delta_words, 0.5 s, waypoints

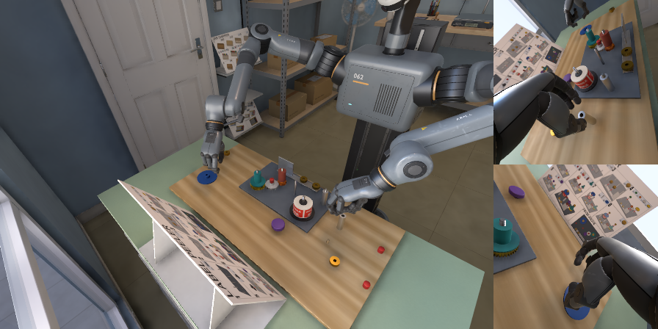R -144 579 693, 0 100 0, -28 0 -96, 20, tips 17 21 107, 26 71 108, 6 44 74, -13 40 66. L 246 566 462, 0 100 0, 99 0 -13, 29, tips 17 -24 123, 26 -69 124, 6 -70 124, -13 -40 67. Base. Camera 662, -4 64 77, 100 6 0

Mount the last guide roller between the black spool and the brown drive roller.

R left 61 down 44 away 25 tipaway 0 open 1t500500500i500501500m500500501r500500501 L down 1 near 2 tipaway 0t500500500i500500500r500500500 B500500500
